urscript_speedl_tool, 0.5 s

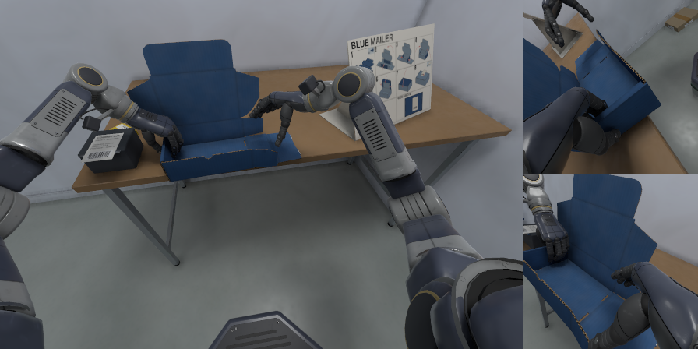R 11 329 471, -49 87 -10, -56 -23 79, 96, tips 15 -12 123, 21 106 124, 4 106 126, -12 107 122, -28 104 102. L -277 407 455, 0 100 0, -99 0 -15, 4, tips 16 -39 123, 21 -58 125, 4 -57 123, -12 -57 121, -27 -58 109. Base. Head -8 48. Camera 1241, 0 74 67, 100 0 0

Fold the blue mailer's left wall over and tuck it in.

speedl(in_tool([0.000, 0.001, 0.000, 0.00, 0.00, 0.00]), a=5) # right
rq_move(0) # right
set_thumb([0.000, 0.000, 0.000]) # right
set_index([0.000, 0.000, 0.000]) # right
set_middle([0.000, 0.000, 0.000]) # right
set_ring([0.000, 0.000, 0.000]) # right
set_little([0.000, 0.000, 0.000]) # right
speedl(in_tool([0.004, 0.027, 0.001, 0.00, 0.00, -0.01]), a=5) # left
rq_move(228) # left
set_thumb([-0.005, 0.051, 0.018]) # left
set_index([0.004, -0.043, 0.015]) # left
set_middle([-0.001, -0.022, 0.007]) # left
set_ring([0.001, -0.011, 0.001]) # left
set_little([0.001, -0.009, 0.000]) # left
set_base([0.000, 0.000, 0.000])
set_head([0.00, 0.00])
